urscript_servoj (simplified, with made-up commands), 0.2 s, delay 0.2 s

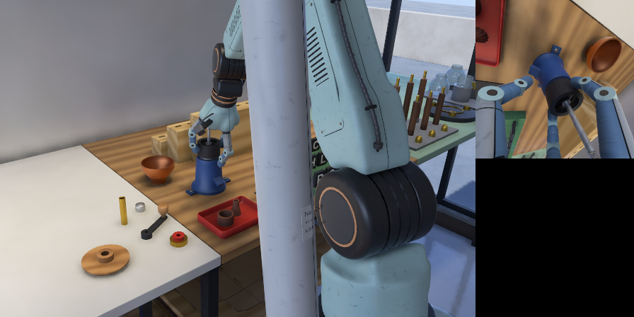R joints 15 15 111 12 24 -17, 495 -127 118, 34 -5 -94, 93 -12 34, 66, tips 0 -47 147, 34 17 150, -35 15 149. Torso joints 190. Base. Camera -306 468 552, 69 -59 -42, -64 -77 3
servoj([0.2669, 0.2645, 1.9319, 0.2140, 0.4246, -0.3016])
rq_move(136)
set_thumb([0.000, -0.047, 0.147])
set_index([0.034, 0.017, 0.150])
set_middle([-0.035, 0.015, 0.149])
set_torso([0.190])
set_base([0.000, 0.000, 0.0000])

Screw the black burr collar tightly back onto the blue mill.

servoj([0.1641, 0.2804, 1.9061, -0.2398, 0.4645, 0.6005])
rq_move(163)
set_index([0.018, 0.013, 0.147])
set_middle([-0.017, 0.010, 0.146])
